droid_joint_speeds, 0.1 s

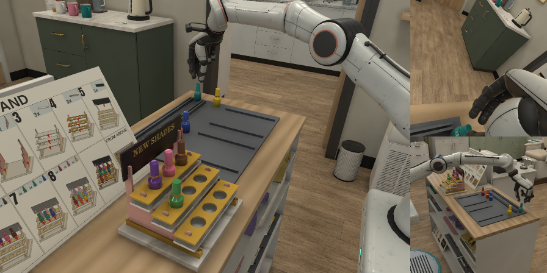R joints 27 57 36 -27 60 2, 829 -399 113, -1 0 -100, 76 -65 -1, 21, tips 21 46 176, 34 87 178, 9 88 178, -14 58 93, -30 56 84. Torso joints 450. Base. Camera 299 673 509, 36 -79 -49, -90 -44 4

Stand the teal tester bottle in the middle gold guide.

[-0.01, -0.09, 0.37, 0.09, -0.43, 0.12, 0.85, 0.000, 0.000, 0.000, 0.000, 0.000, 0.000, 0.000, 0.000, 0.000, 0.000, 0.000, 0.000, 0.000, 0.000, 0.000, 0.001, 0.000, 0.000, 0.00]
